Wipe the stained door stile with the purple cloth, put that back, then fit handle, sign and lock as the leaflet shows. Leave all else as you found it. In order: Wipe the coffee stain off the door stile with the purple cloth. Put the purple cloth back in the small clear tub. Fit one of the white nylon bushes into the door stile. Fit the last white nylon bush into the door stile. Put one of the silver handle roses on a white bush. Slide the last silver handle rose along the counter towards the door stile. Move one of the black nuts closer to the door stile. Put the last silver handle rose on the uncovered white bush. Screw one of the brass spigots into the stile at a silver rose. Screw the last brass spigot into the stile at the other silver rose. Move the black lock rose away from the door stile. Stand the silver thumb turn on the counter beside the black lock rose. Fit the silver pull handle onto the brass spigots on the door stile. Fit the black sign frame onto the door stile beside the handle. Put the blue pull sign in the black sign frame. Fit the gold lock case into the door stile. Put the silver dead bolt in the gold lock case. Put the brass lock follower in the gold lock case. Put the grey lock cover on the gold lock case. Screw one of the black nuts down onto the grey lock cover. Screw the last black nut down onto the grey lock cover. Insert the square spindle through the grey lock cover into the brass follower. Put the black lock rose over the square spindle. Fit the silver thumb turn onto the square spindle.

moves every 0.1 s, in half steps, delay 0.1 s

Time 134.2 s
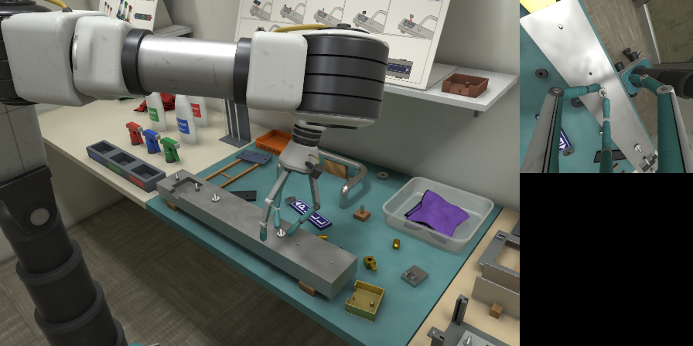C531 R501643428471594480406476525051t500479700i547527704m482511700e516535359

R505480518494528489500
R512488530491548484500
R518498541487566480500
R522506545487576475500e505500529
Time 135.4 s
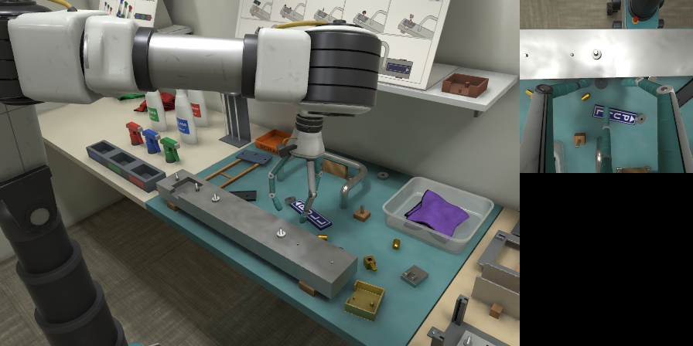C531 R512645447484598489479508597067t500460700i534520700m466520700e518537370

R521510548497584481500
R523508547499584482500
R521510548499584482500
R521508548502584483500
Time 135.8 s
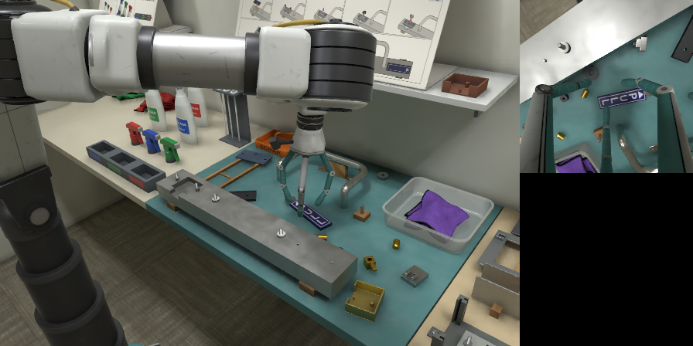C531 R516647455490599493527509596067t500460700i534520700m466520700e518537375

R521510548503584485500
R521510548504584486500e497512524
R521516543505578488500e496514527
R516526537504566491500
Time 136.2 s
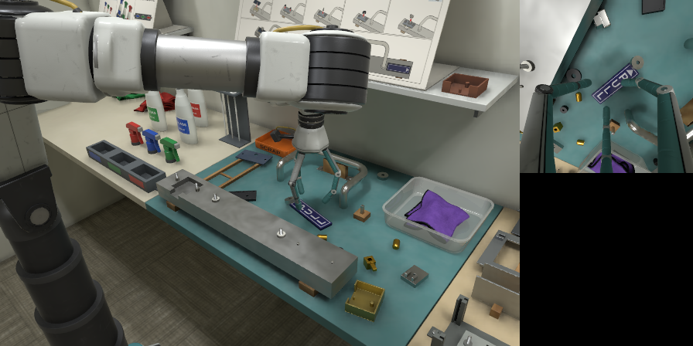C531 R521649464497600498572503569067t500460700i534520700m466520700e517540381

R509532525503546494500
R505532513502526495500
R501522506
hold
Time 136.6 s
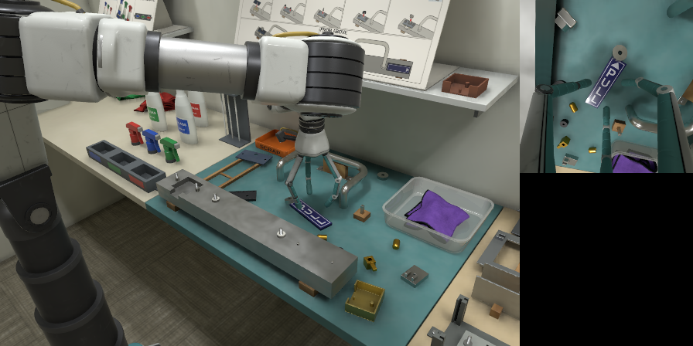C531 R523655467500600499585501553067t500460700i534520700m466520700e516544384

hold
R497500499502500499500
hold
R497498499
